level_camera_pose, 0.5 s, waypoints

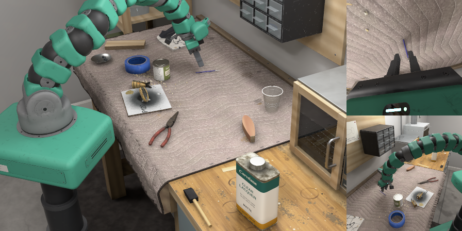R 45 928 1878, 31 95 4, -11 0 99, 24. Camera 980, -4 53 85, 100 7 0
R511732719531595504489500599024

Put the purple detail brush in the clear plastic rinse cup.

R511740720531595503491500600024
